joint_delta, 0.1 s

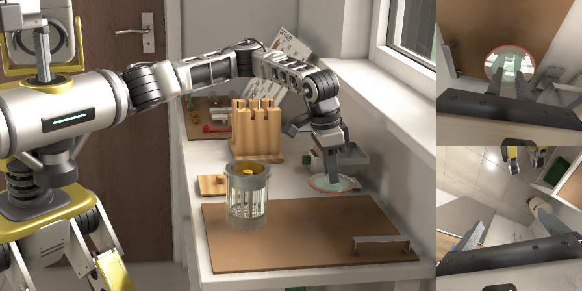R joints -6 144 52 96 -28 108 -133, 280 -195 1188, 0 0 -100, 0 100 0, 110. L joints 121 77 -119 100 -94 87 -109, 427 454 875, 12 14 -98, -76 65 0, 26. Torso joints 290. Base. Camera 1063 -560 1409, -65 67 -37, 72 70 0

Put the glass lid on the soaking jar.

R500500500501500500500500 L541511536563522578546491
